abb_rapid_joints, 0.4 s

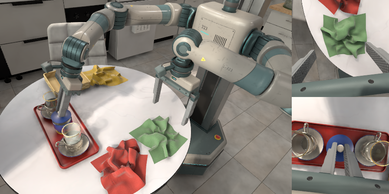R joints 96 14 -99 51 -95 74 -133, 873 -152 839, 33 -5 -94, -14 -99 1, 18. L joints 98 33 -81 100 99 -101 69, 599 149 917, 0 -1 -100, 0 -100 1, 128. Torso joints 538. Camera 1058 428 1409, -58 -50 -64, -72 69 11
T_ROB_R: MoveAbsJ [96.2,14.1,-99.2,51.2,-95.2,73.9,-133.1], vmax, fine, tool0;
T_ROB_R: g_MoveTo 17.7;
T_ROB_L: MoveAbsJ [97.6,33.0,-81.4,100.3,98.6,-100.8,68.8], vmax, fine, tool0;
T_ROB_L: g_MoveTo 128.0;
Set_torso [537.8];

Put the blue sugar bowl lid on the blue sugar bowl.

T_ROB_R: MoveAbsJ [95.6,14.1,-99.4,51.3,-95.5,73.3,-132.8], vmax, fine, tool0;
T_ROB_R: g_MoveTo 15.1;
